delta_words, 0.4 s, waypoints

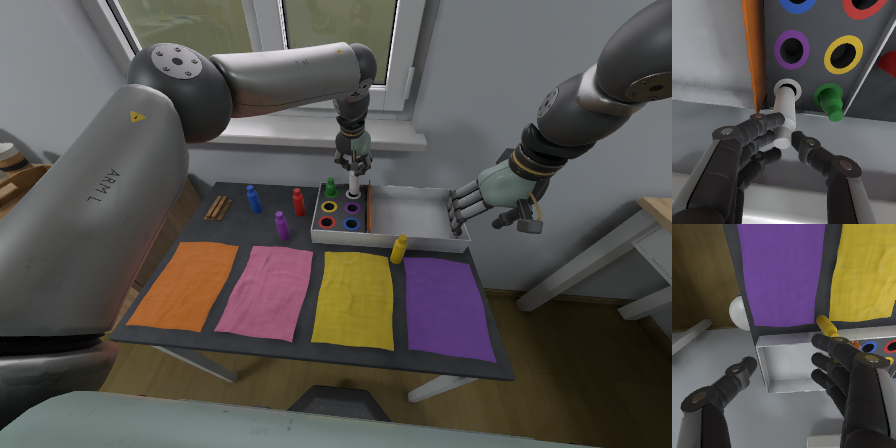R 281 340 311, 1 98 17, -100 0 9, 62, tips 0 -41 145, 23 39 146, 0 39 146, -23 39 146. L 54 408 598, 9 94 34, -99 7 9, 16, tips 0 16 145, 23 -9 145, 0 -18 147, -23 -9 145. Base. Head 5 48. Camera 571, 0 75 67, 100 0 0

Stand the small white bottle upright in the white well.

R left 1 tipaway 0 open 1t500500500i500500500m500500500r500500500 L right 2 down 4 tipleft 2 close 15t500491497i500501500m500512496r500501500 B500500500 E499500
